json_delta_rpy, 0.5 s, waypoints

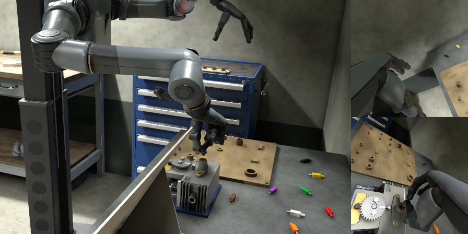R 534 -507 131, 1 -4 -100, 64 77 -3, 1, tips 17 33 108, 25 57 109, 6 45 63, -14 43 56. L 606 -12 362, 0 0 -100, -100 0 0, 96, tips 17 13 122, 29 -106 123, 6 -107 125, -18 -107 121. Base. Camera 523 -1417 522, -7 95 -32, 99 9 4

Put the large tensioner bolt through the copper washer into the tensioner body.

{"right": {"position": {"x": 0.8, "y": 0.0, "z": -8.2}, "rotation": {"roll": -2.9, "pitch": 0.0, "yaw": -0.3}, "grip": 0.00, "thumb": {"thumb_x": 1.3, "thumb_y": 6.6, "thumb_z": -2.8}, "index": {"index_x": -1.0, "index_y": -5.8, "index_z": -3.4}, "middle": {"middle_x": 0.0, "middle_y": 0.1, "middle_z": 0.0}, "ring": {"ring_x": 0.2, "ring_y": 0.1, "ring_z": 0.0}}, "left": {"position": {"x": 0.0, "y": -0.2, "z": 0.0}}}
